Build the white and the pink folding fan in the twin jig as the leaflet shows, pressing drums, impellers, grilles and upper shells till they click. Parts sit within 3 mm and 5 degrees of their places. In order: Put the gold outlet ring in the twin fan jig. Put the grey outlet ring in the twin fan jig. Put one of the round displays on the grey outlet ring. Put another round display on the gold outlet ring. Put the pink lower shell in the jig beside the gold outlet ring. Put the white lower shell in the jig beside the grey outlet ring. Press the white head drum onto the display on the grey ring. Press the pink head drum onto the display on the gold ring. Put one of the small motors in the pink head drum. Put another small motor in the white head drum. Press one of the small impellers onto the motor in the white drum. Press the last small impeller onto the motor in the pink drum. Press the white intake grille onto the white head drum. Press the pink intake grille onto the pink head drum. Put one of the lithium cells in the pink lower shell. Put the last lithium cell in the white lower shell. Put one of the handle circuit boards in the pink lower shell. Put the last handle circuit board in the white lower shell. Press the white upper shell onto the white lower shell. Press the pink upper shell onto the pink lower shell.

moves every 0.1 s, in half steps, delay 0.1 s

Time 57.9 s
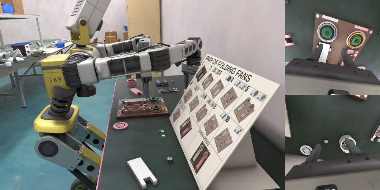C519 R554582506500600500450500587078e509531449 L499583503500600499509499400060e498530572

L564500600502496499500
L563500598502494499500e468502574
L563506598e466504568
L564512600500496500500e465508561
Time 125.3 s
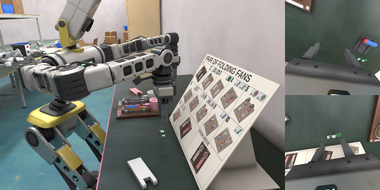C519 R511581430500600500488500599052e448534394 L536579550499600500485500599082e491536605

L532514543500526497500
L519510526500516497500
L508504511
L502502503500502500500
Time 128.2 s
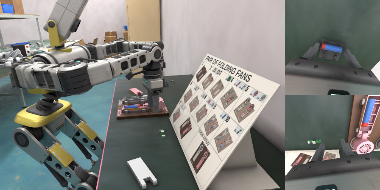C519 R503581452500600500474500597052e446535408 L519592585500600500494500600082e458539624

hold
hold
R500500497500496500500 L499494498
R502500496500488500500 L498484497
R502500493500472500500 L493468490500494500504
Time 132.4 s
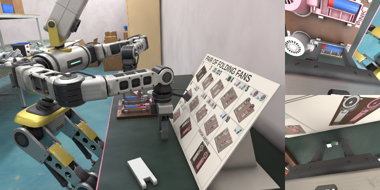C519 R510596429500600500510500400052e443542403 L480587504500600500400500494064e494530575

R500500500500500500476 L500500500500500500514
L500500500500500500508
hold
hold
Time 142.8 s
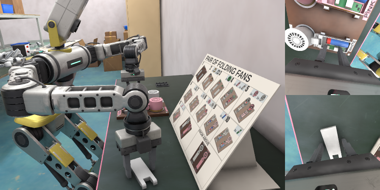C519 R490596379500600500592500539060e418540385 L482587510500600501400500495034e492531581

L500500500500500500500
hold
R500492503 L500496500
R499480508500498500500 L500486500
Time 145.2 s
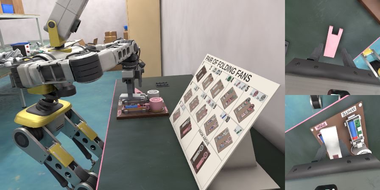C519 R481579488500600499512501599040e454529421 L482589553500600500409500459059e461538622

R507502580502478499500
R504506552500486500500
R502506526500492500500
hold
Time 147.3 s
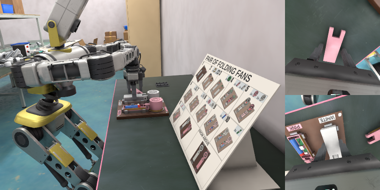C519 R483587506500600500495500600040e460533438 L482596553500600500408500460059e461539622

R500506500
R500502500
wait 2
R500502500500500500514 L500500500500500500473
R500502500500500500512
R500500500
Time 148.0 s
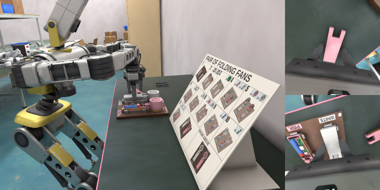C519 R483587506500600500495500600054e460533438 L482596553500600500408500460051e461539622

L500500500
R500492500 L500492497
R502480499 L500480493500496500500
R503462488500502500500 L495460476500488500500e522482483
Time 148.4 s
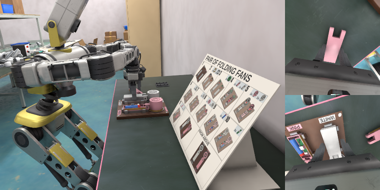C519 R483587506500600500495500600052e460533438 L483595552500600500408500460040e462539622

R506444468500504500500 L489438451500478500500e547466465
R514446442500508500500 L486434424500466500500e572462439
R520466416500512500500 L484448402501454502500
R524484395500516500528 L488468387501446502500
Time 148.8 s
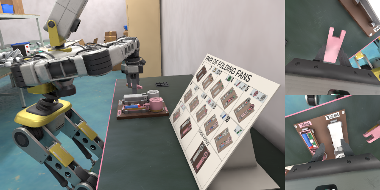C519 R485577499500600500498500600052e458528432 L480584542500600500416500445040e471533614

R527494385500518500500 L492488379500444500500
R527500383500518500500 L497498378497442500500
R526502381500518500500 L502502379497442500500e547476378
R528500380498518501500 L509502378498444501500e533478376
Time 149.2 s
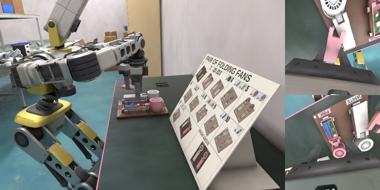C519 R490574475501600500511500599080e450528415 L479579516500600501446501416040e489526587

R529500381498518501500 L517500378497444500500
R527500388500516500500 L521500387499446498500
R524500398500514500500 L522502402499452498500
R520500420500512500500 L520504426497464500500
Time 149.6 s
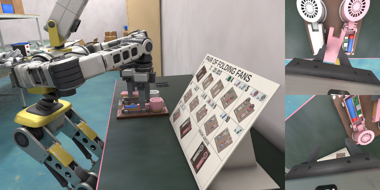C519 R496574449500600500524500597080e441530403 L481579490500600501485501401040e494523561

R513500448499508498500 L514508455497478500500
R507500472497504500500 L509510478499488498500
hold
hold
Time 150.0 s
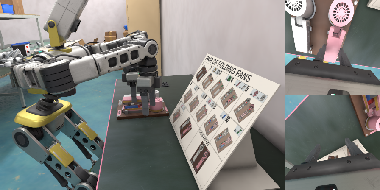C519 R499574436500600500531500595080e438530399 L484581479500600500504500400040e494523550

hold
R500500500
L500508500
L500522500
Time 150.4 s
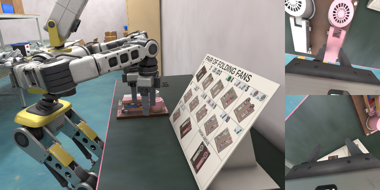C519 R499574436500600500531500595080e438530399 L484581479500600500505500400040e494523550

L500528500
L500524500
L500516500
L500510500
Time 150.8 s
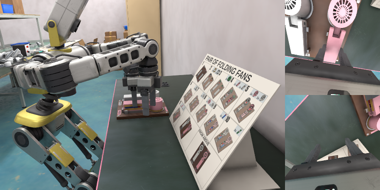C519 R499574436500600500531500595080e438530399 L484586479500600500505500400040e494526550

hold
hold
hold
L500506500
L500512500
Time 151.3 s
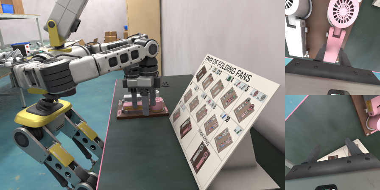C519 R499574436500600500531500595080e438530399 L484587479500600500505500400040e495527550

L500512500e500500500
L500510500e500498500
L500506500
L500502500
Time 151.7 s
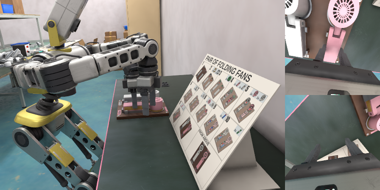C519 R499574436500600500531500595080e438530399 L484587479501600500505500400040e494526550

hold
hold
L500502500498498501514
L500502500498498501512
L500502500501500502500
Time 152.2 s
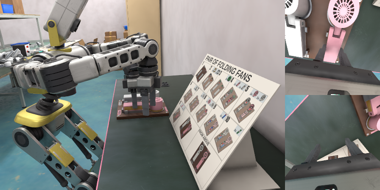C519 R499574436500600500531500595080e438530399 L484587479500600500505500400045e495526550

hold
L500498500
L500486500
L501470504
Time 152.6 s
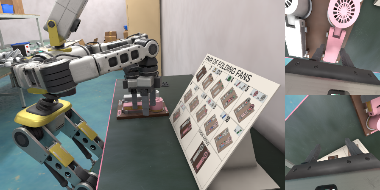C519 R499574436500600500531500595080e438530399 L484588479500600500505500400052e495526550

L504452522499504498500
L506442545500508500500
L509454573500510500500
L510476597500514500528
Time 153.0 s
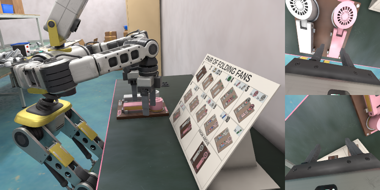C519 R499574436500600500531500595080e438530399 L485578484500600500502500400052e494522555

L512490613500516500500e485498614
L515498621501518502500
L515502624501518502500
L515502624503518500500
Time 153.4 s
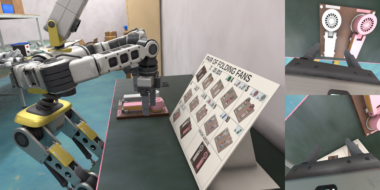C519 R499575436500600500531500595080e438530399 L488574507500600499490499400080e491522580

L513502622503518500500
L514500619501518502500
L513500612500516500500
L513502598502514499500
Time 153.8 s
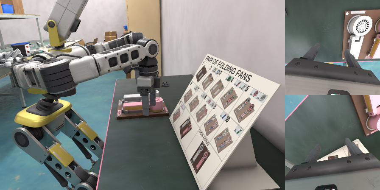C519 R499574436500600500531500595080e438530399 L491574534500600499477499403080e479528605

L510502570503510500500
L505502541501506502500
L502500519
hold
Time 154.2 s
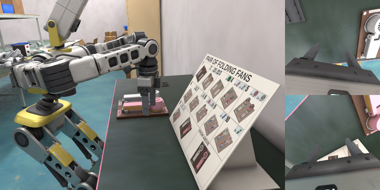C519 R499574436500600500531500595080e438530399 L493575550500600499469499405080e468532617

L500500500502500499500
hold
hold
hold
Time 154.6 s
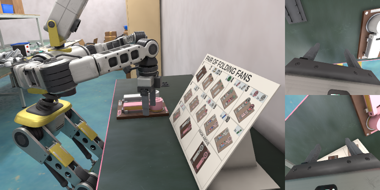C519 R499574436500600500531500595080e438530399 L493575551500600500469500405080e467532617

hold
hold
hold
hold
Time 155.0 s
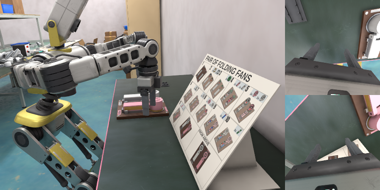C519 R499574436500600500531500595080e438530399 L493575551500600500469500405080e468532617

hold
hold
hold
hold
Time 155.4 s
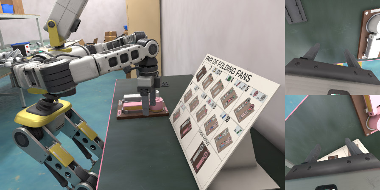C519 R499574436500600500531500595080e438530399 L493575551500600500469500405080e468532617

done
